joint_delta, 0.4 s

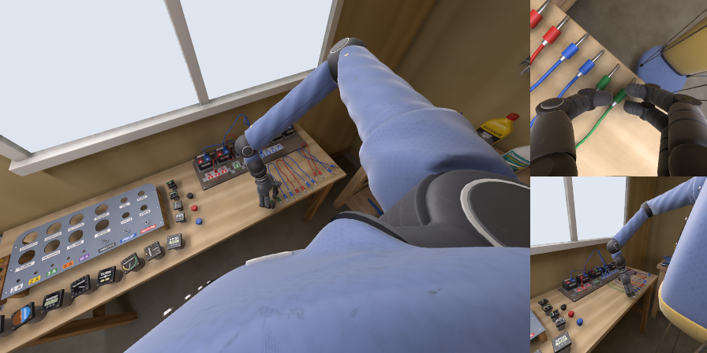R joints 85 31 -128 115 -70 -4 40, 470 -232 22, -31 -21 -93, -67 74 5, 17, tips 0 -20 158, 15 19 160, -15 19 160. Torso joints 912. Base. Head -24 57. Camera 122 -35 864, 50 -22 -84, -40 -92 0

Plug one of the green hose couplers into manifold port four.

R491499498492504494495499t500499500i500501500m500500500 B500500500 E501500
